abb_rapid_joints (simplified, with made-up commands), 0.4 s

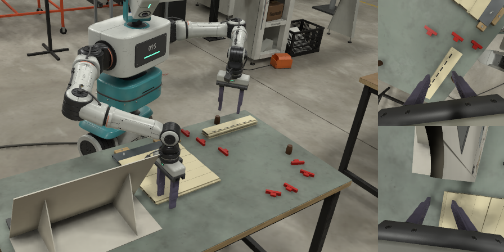R joints 86 57 -99 88 -91 77 -37, 496 -355 24, 0 1 -100, -92 38 0, 65. L joints 96 41 -94 106 94 -95 -6, 430 189 127, -3 10 -99, -95 -32 0, 68. Torso joints 389. Base. Camera 1138 -1344 1006, -44 74 -50, 84 54 8
T_ROB_R: MoveAbsJ [86.2,57.1,-99.2,87.8,-91.4,77.3,-36.6], v10, fine, tool0;
T_ROB_R: g_MoveTo 64.6;
T_ROB_L: MoveAbsJ [96.4,40.7,-94.2,106.5,94.2,-94.5,-5.8], v10, fine, tool0;
T_ROB_L: g_MoveTo 67.5;
Set_torso [388.6];
Set_base [0.0,0.0,0.0];

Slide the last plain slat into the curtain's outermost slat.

T_ROB_R: MoveAbsJ [86.3,57.4,-99.3,88.0,-91.6,77.6,-37.0], v10, fine, tool0;
T_ROB_L: MoveAbsJ [96.5,40.6,-94.2,106.4,94.1,-94.6,-5.8], v10, fine, tool0;
Set_base [0.1,-0.1,0.0];
